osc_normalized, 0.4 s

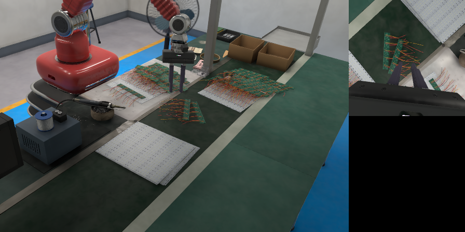R 591 60 91, 11 -15 -98, -77 -64 1, 32. Camera 1272 -1019 789, -44 71 -55, 82 57 7

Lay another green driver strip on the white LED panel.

[0.370, 0.028, -0.154, -0.030, -0.036, -0.266, 0.50]
